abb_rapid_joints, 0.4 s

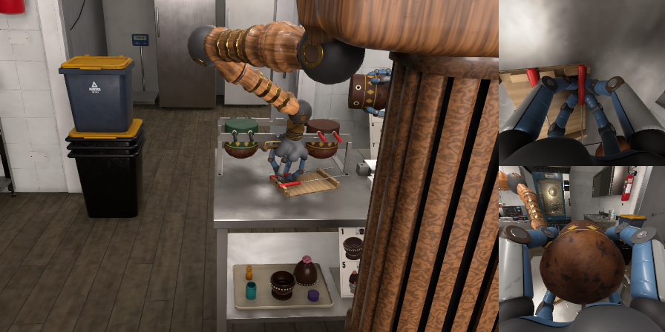R joints 56 43 -69 92 122 -61 63, 745 -104 338, 21 98 -1, 69 -15 -71, 125, tips 0 -70 179, 71 1 179, 0 74 179, -72 1 179. L joints 38 87 -125 103 58 -58 -36, 695 209 28, 28 9 -96, 41 89 21, 23, tips 0 21 180, 23 0 179, 0 -22 179, -22 0 179. Torso joints 460. Base. Camera -732 461 697, 91 -8 -41, -7 -100 3
T_ROB_R: MoveAbsJ [56.5,43.0,-68.5,91.7,121.8,-60.7,62.9], vmax, fine, tool0;
T_ROB_R: g_MoveTo 124.7;
T_ROB_R: Set_thumb [0.0,-70.4,178.7];
T_ROB_R: Set_index [71.0,0.6,178.8];
T_ROB_R: Set_middle [-0.1,73.9,178.6];
T_ROB_R: Set_ring [-72.3,0.8,178.8];
T_ROB_L: MoveAbsJ [38.0,87.1,-124.6,102.8,57.6,-58.1,-35.9], vmax, fine, tool0;
T_ROB_L: g_MoveTo 23.4;
T_ROB_L: Set_thumb [0.0,20.9,179.5];
T_ROB_L: Set_index [22.8,0.0,179.1];
T_ROB_L: Set_middle [0.1,-22.0,179.3];
T_ROB_L: Set_ring [-22.0,-0.1,179.2];
Set_torso [460.3];
Set_base [0.0,0.0,0.0];

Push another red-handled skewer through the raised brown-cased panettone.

T_ROB_R: MoveAbsJ [56.5,43.0,-68.5,91.8,121.9,-60.6,62.9], vmax, fine, tool0;
T_ROB_R: g_MoveTo 109.6;
T_ROB_R: Set_thumb [-1.0,-65.5,178.5];
T_ROB_R: Set_index [61.7,0.9,178.0];
T_ROB_R: Set_middle [2.3,60.9,177.7];
T_ROB_R: Set_ring [-61.2,-0.2,178.0];
T_ROB_L: MoveAbsJ [38.2,87.3,-124.6,103.2,57.4,-58.2,-35.6], vmax, fine, tool0;
T_ROB_L: g_MoveTo 5.8;
T_ROB_L: Set_thumb [0.0,15.9,176.8];
T_ROB_L: Set_index [16.6,-0.2,176.5];
T_ROB_L: Set_middle [-0.5,-15.7,176.3];
T_ROB_L: Set_ring [-16.4,0.1,175.6];
Set_base [0.0,-0.2,0.0];
